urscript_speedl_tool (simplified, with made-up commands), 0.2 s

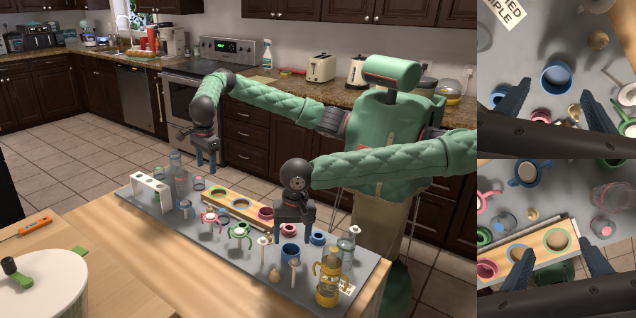R -120 558 1054, 1 100 0, -65 1 76, 65. L 143 639 761, 0 100 0, -100 0 0, 74. Base. Camera 721, -1 45 89, 100 1 0

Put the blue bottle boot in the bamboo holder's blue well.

right: speedl(in_tool([0.076, 0.217, -0.029, 0.00, 0.00, 0.00]), a=5)
right: rq_move(103)
left: speedl(in_tool([-0.001, 0.001, 0.001, 0.00, 0.00, 0.00]), a=5)
left: rq_move(83)
set_base([0.000, 0.000, 0.00])
